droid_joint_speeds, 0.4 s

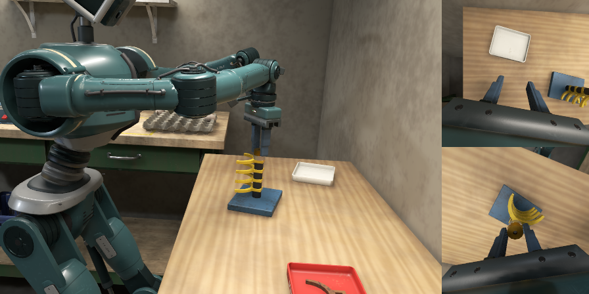R joints 93 -2 -85 69 -89 95 -146, 476 78 156, 0 1 -100, -60 80 0, 33. L joints 74 71 -59 112 -102 85 31, 488 340 194, 43 -6 -90, -12 -99 0, 48. Torso joints 390. Base. Camera 539 -948 441, -16 95 -27, 98 17 4

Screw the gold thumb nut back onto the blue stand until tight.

[0.00, 0.00, 0.00, 0.00, 0.00, 0.00, 0.24, 1.00, 0.00, 0.00, 0.00, 0.00, 0.00, 0.00, 0.00, 0.56, 0.000, 0.000, 0.000, 0.000]
